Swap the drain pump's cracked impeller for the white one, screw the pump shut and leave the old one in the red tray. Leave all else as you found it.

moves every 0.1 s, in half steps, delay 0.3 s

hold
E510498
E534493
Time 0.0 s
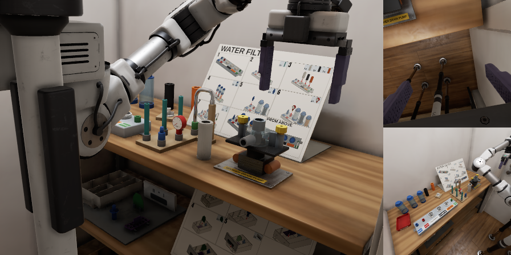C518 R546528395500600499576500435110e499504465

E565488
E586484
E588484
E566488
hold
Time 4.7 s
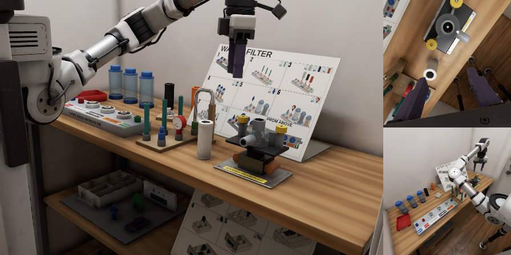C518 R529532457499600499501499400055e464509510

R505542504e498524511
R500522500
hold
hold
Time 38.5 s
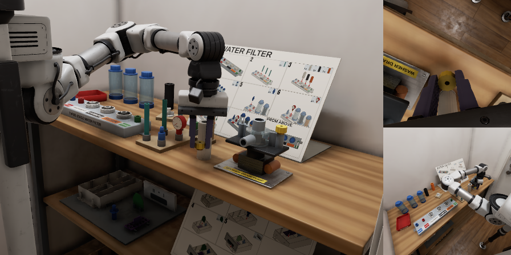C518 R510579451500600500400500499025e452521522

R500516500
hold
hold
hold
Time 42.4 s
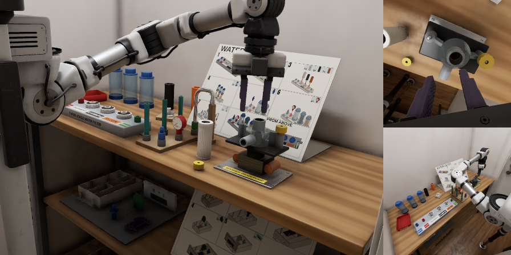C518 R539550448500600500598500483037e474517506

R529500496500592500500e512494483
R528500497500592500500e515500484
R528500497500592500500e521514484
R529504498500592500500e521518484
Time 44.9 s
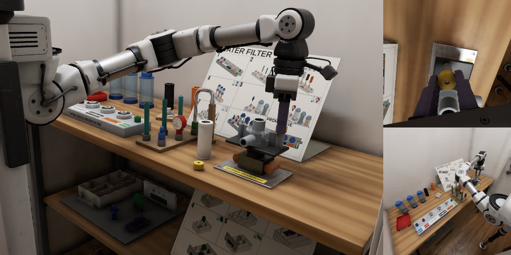C518 R555561446500600499484499401024e483521498

R501500502502382499500
R501500502501382502500
R501500502501382502500
R501500502501384502500
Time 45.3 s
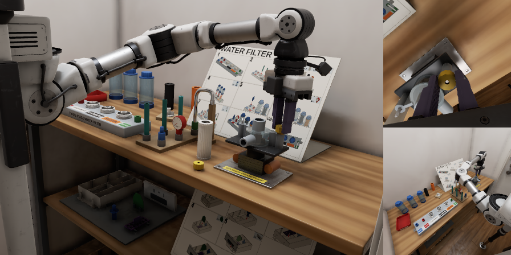C518 R555561446500600499559499420024e482517498

R501500502501384502500
R501500502501384502500e496486495
R501500502501384502500e502500499
R501500502501384502500
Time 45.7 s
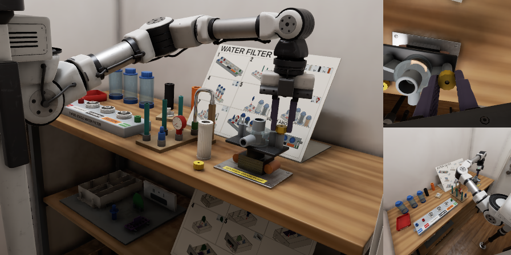C518 R555560446500600499598500479024e481514497

R501500502500384500500e503504500
R501500502500382500500
R501500502500382500500
R501500502500384500500e502502499
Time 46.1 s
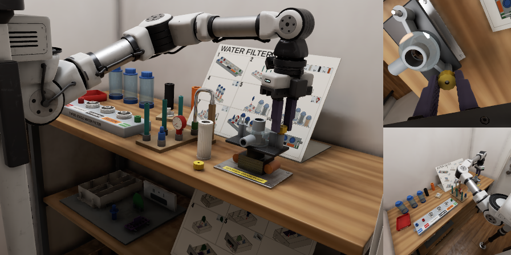C518 R555560446500600500582500557024e480512497

R501500502500384500500
R501500502500384500500e502500499
R501500502500384500500e504506502
R501500502500384500500
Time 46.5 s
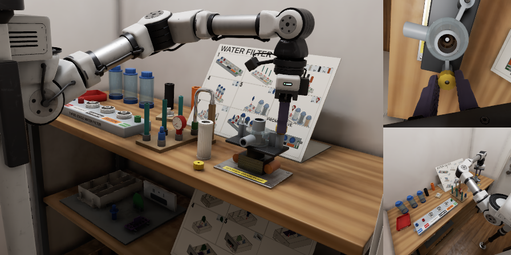C518 R555560446500600500505500600024e480512496

R501500502500384500500e499496498
R501500502500382500500e502504499
R501500502500382500500
R501500502500386500500e503504500
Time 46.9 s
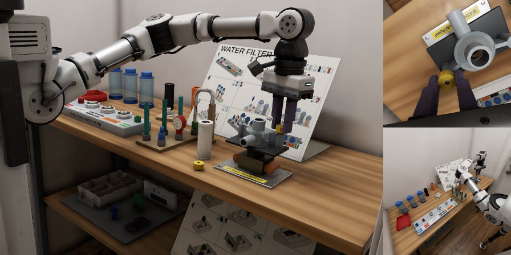C518 R555560446500600500430500572024e480511497

R501500502500394500500e504508502
R501500502500406500510
R501500502500440500500
R501500502500474500500
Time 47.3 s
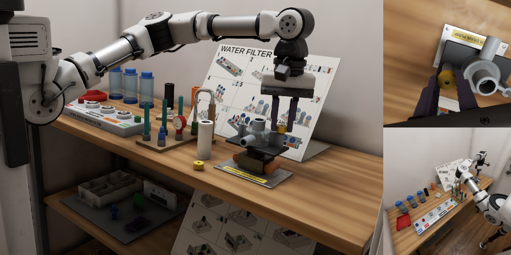C518 R555560446500600500400500499024e480512497

hold
hold
hold
hold
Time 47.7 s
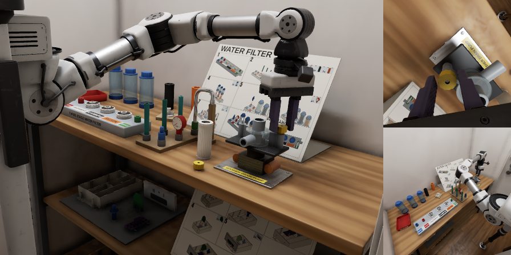C518 R556560447500600500407500464034e480511497

hold
R499500498500528500500
R499500498500558500500
R499502498500588500500
R500502500500606500500
R500500500500616500500
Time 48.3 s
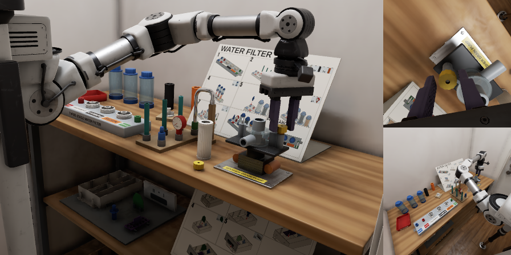C518 R555560446500600500405500470034e480511497

R500500500500618500500
R500500500500620500500
R500500500500620500500
R500500500500618500500
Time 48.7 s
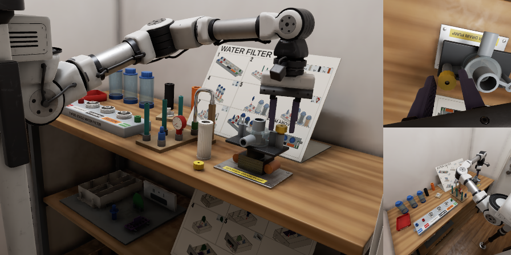C518 R555560446500600500408500538034e481515498

R500500500500618500500
R500502500500618500500
R500502500500618500500
R502500499500618500500e499496498
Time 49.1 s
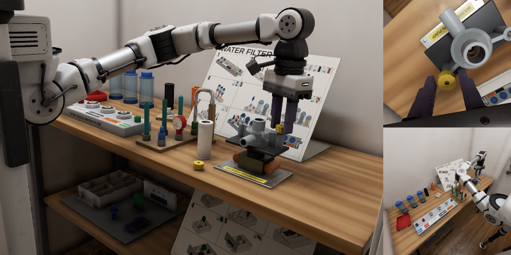C518 R555560446500600500466500594034e482519498

R499500498500618500500
R500498500500618500500
R500500500500620500500
R500500500500620500500e497492500
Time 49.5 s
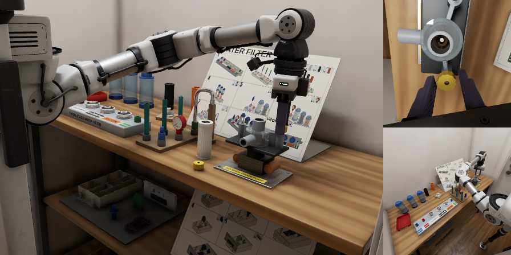C518 R555561446500600500556500583034e483521498

R500502500500618500500
R500500500500618500500
R500502500500618500500
R500500500500618500500e497490500
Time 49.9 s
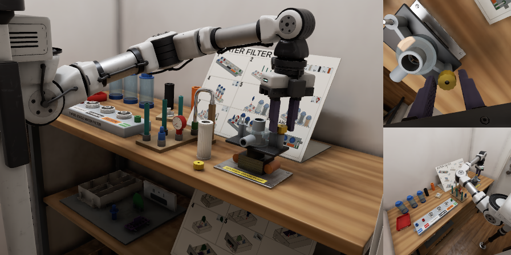C518 R555561446500600500599500514034e483521498

R500500500500618500500
R500498500500618500500
R500502500500618500500
R500500500500610500500e503506500
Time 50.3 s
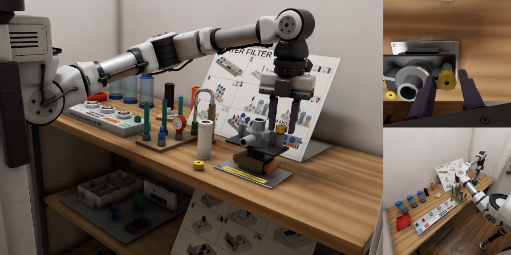C518 R555561446500600500577500436034e483521498

R500500500500596500480e496484498
R500500500500560500500
R500500500500526500500
R500500500
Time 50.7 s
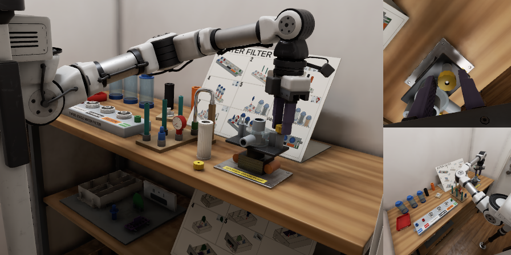C518 R555561446500600500508500400034e484522498

hold
hold
hold
hold
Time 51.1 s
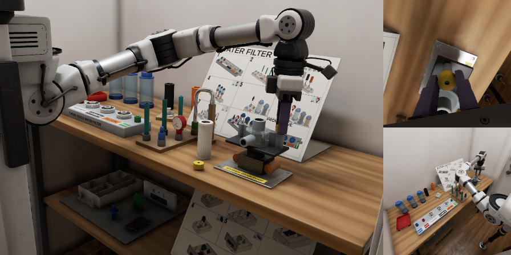C518 R555561446500600500489500401025e483522498

R500500500500472500500
R500500500500440500500
R500500500500412500500
R500500500500394500500
R500500500500384500500e492472496
R500500500500382500500
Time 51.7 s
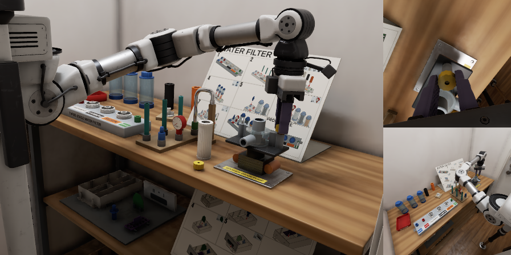C518 R555561446500600500516500401025e483520498

R500500500500382500500
R500500500500380500500
R500500500500380500500
R500500500500382500500
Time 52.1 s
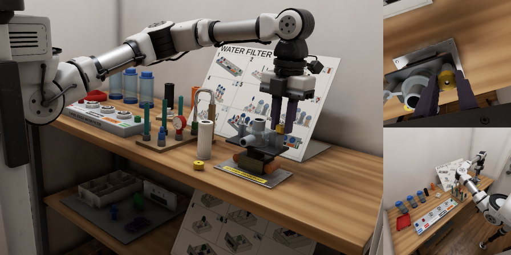C518 R555561446500600500582500443025e481515497

R500500500500382500500e500500500
R500500500500382500500
R500500500500382500500e503506500
R500500500500380500500e503504500
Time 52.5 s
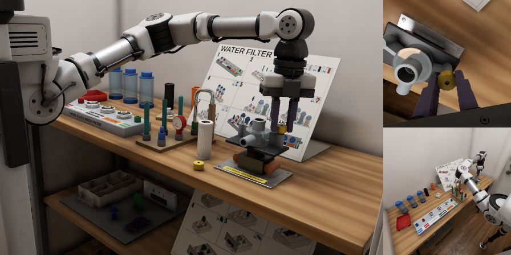C518 R555561446500600500597500523025e480511496

R500500500500380500500
R500500500500382500500e501504502
R500500500500382500500
R500500500500382500500e499494498
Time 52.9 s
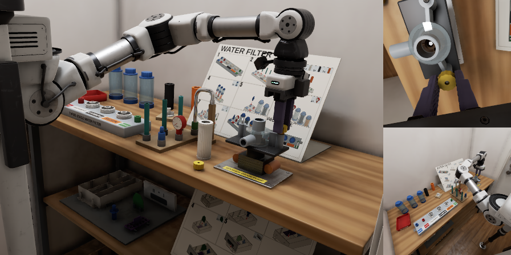C518 R555561446500600500548500588025e480511496

R500500500500380500500e500500500
R500500500500380500500e501504502
R499500498500382500500e500500500
R499500498500382500500e501504502
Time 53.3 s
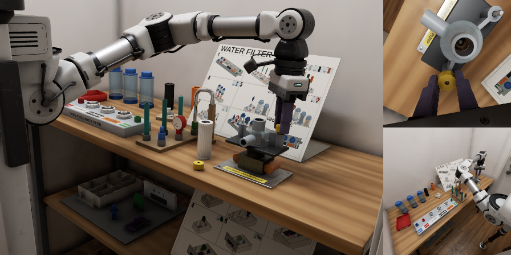C518 R555561446500600500468500595025e480511497

R500500500500382500500
R500500500500382500500e500502500
R500500500500390500500e501508502
R500500500500406500510
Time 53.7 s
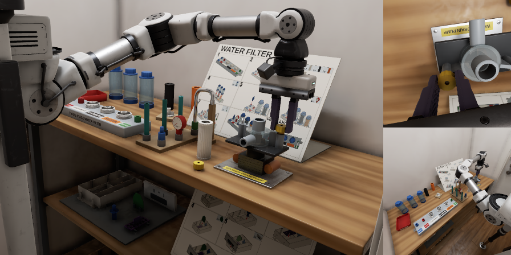C518 R555561446500600500408500539025e480511497

R500500500500440500500
R500500500500474500500
R500500500500494500500
hold
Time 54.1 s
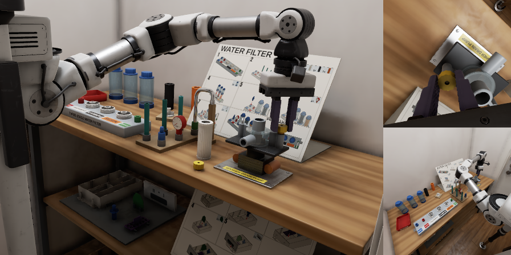C518 R555561446500600500403500475025e480512497

hold
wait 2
R500500500500528500500
R500500500500558500500
R500500500500588500500
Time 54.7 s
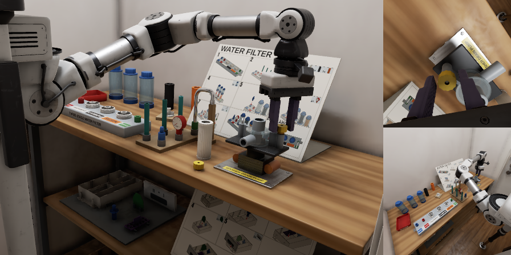C518 R555561446500600500407500464035e480511496

R500500500500606500500
R500502500500616500500
R500500500500618500500
R500500500500620500500
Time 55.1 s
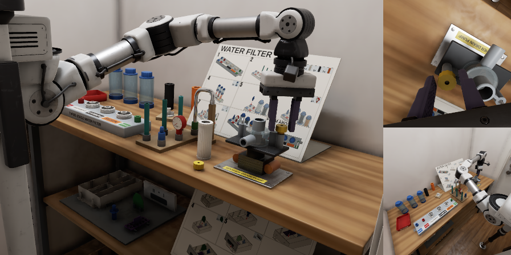C518 R555560446500600500402500518035e481514497

R502500499500620500500
R500500500500618500500
R500500500500618500500
R500500500500618500500
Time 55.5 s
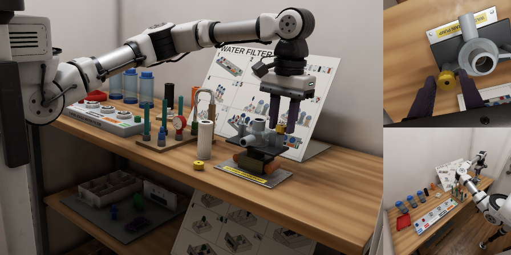C518 R555561446500600500448500585035e482518498

R499500498500618500500
R500500500500618500500e500498500
R500500500500618500500
R500500500500618500500
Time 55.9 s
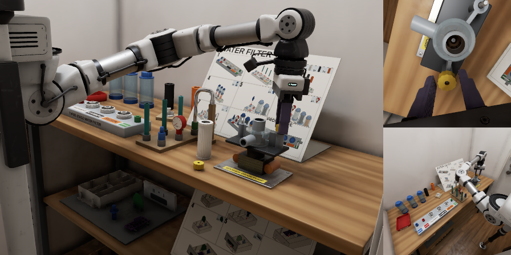C518 R555560446500600500528500596035e483522498

R500502500500620500500e503508500
R500500500500620500500e497490500
R500498500500618500500
R500500500500618500500
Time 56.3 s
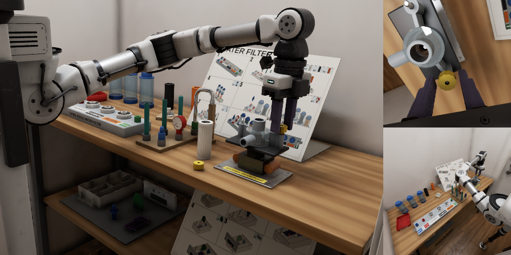C518 R555561446500600500590500544035e484522498

R500502500500618500500
R500500500500618500500e499492498
R500498500500618500500
R500498500500618500500
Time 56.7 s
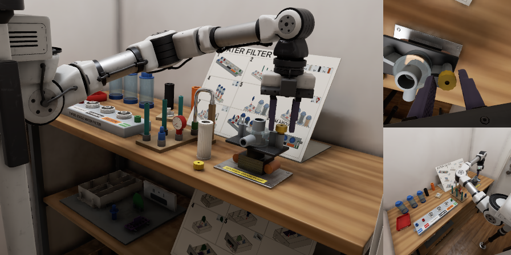C518 R555561446500600500593500463035e484523498

R500502500500618500500
R500502500501610502500e500496497
R500500500500596500480e496482498
R500498500500560500500
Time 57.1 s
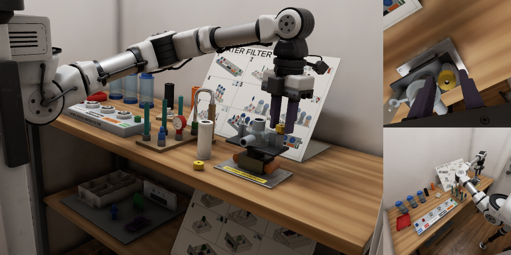C518 R555561446500600499535499406035e484523498

R500500500500526500500
hold
R500500500
hold
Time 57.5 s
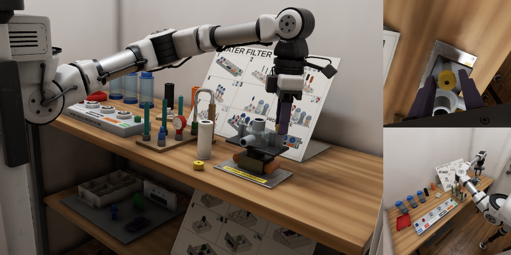C518 R555561446500600500489500401035e483521498

hold
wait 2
R500500500500472500500
R500500500500442500500
R500500500500412500500
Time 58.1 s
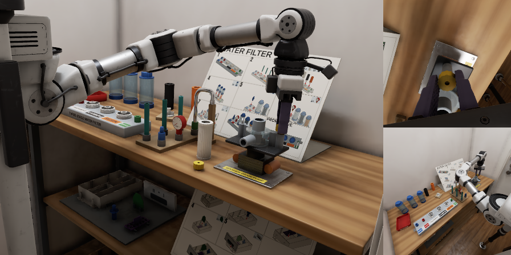C518 R555561446500600500489500401025e483521498

R500500500500394500500
R500500500500384500500
R500500500500380500500
R500500500500380500500
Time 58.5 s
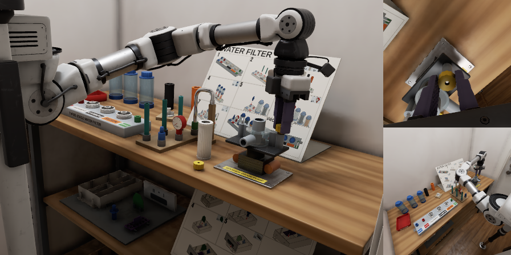C518 R555561446500600500534500406025e483520498

R499500498500382500500e491470494
R499500498500382500500
R499500498500382500500
R500500500500382500500e502500499
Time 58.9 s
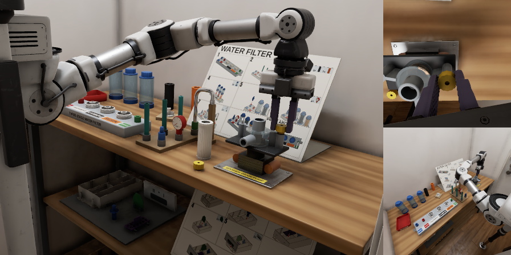C518 R555560446500600500596500472025e481514497

R500500500500382500500
R500500500500380500500e500496497
R500500500500380500500e502502499
R500500500500382500500
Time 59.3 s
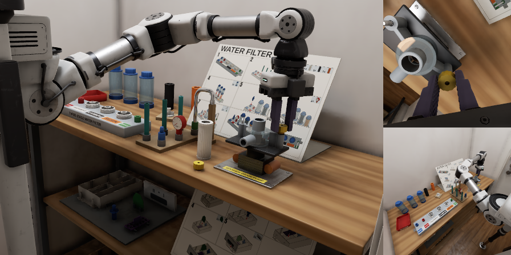C518 R555560446500600500586500552025e480512497

R502500499500382500500e502500499
R500500500500382500500e503504500
R500500500500380500500
R500500500500380500500e503506500
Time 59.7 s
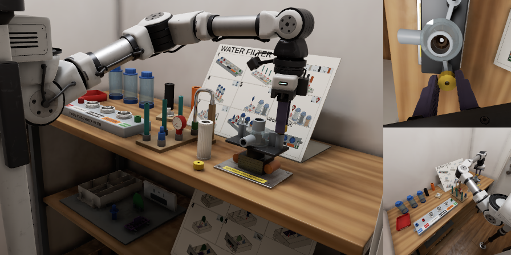C518 R555560446500600500519500598025e480511496

R500500500500382500500
R500500500500382500500e502500499
R500500500500382500500e503504500
R500500500500380500500
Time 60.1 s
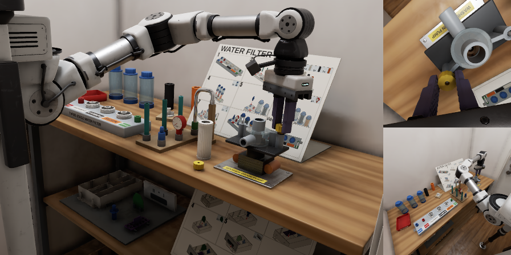C518 R555560446500600500440500580025e480512497

R500500500500382500500e499494498
R500500500500390500500e501506502
R500500500500406500510
R500500500500440500500
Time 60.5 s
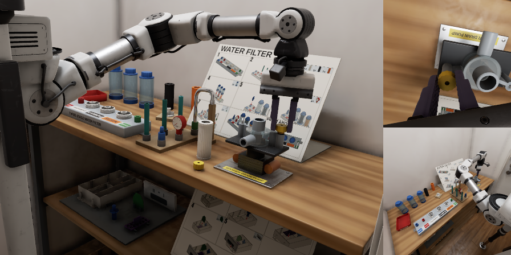C518 R555560446500600500402500519025e480511496

R500500500500474500500
hold
hold
hold
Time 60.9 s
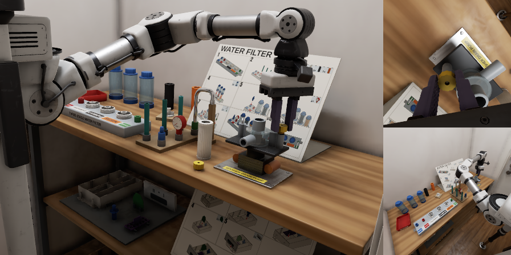C518 R555560446500600500407500464034e480511496

hold
R500500500500528500500
R500500500500558500500
R500500500500588500500
R500500500500606500500
R500500500500616500500
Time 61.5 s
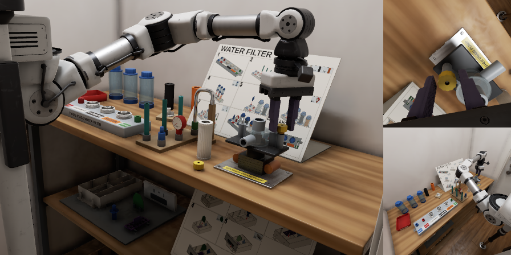C518 R555560446500600500403500476035e480512497

R500500500500618500500
R500500500500618500500e509530506
R500500500500620500500
R500502500500620500500
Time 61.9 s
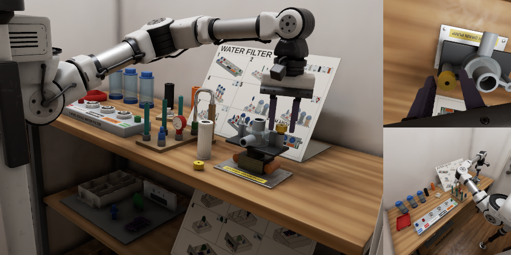C518 R555560446500600500408500538035e481515497

R500500500500618500500
R499500498500618500500
R500500500500618500500
R500500500500618500500e497492500
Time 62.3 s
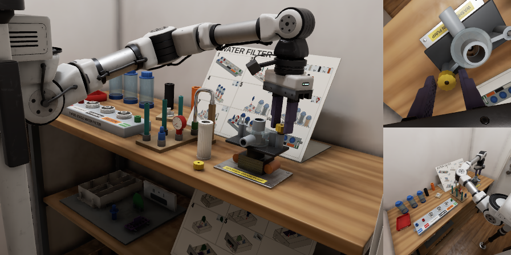C518 R555560446500600500467500594035e483520498

R500500500500618500500
R500500500500618500500
R500502500500620500500e503508500
R500500500500620500500e497490500
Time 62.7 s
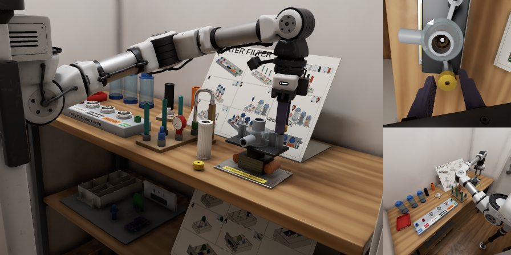C518 R555560446500600500547500588035e483522498

R500498500500618500500
R500498500500618500500
R500502500500618500500
R500502500500618500500e497492500
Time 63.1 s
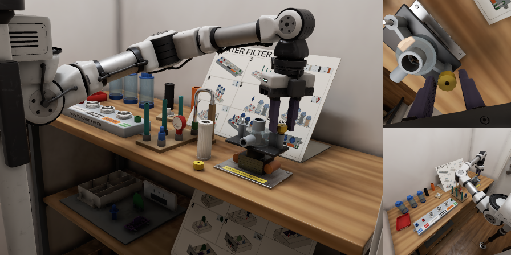C518 R555560446500600500599500514035e483521498

R500500500500618500500
R500498500500618500500
R500500500500618500500
R500500500500610500500e499490498
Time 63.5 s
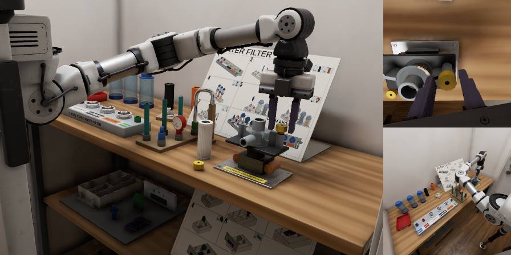C518 R555561446500600500583500444035e483522498

R500500500500596500479e496482498
R500498500500560500500
R500502500500526500500
hold
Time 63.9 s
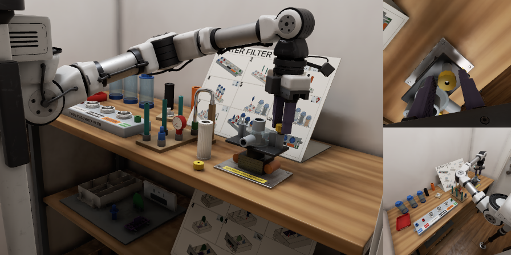C518 R555560446500600500508500400035e483521498

R500500500
hold
hold
hold
